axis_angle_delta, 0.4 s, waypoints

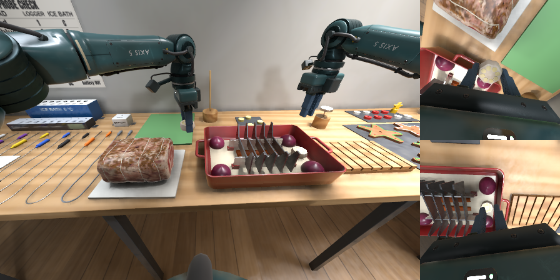R 540 -355 150, 0 1 -100, 26 -97 -1, 18. L 532 48 120, 0 1 -100, 95 31 0, 48. Base. Head -3 34. Camera 118 -5 339, 82 -5 -56, -5 -100 0

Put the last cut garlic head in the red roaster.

right position: -0.1 0.0 0.0; rotation: 0.28 -0.87 0.39 0.2
left position: -3.5 -8.8 -2.0; rotation: -0.32 0.07 0.94 0.3; gripper: 4.3
base: 0.0 0.0 0.0
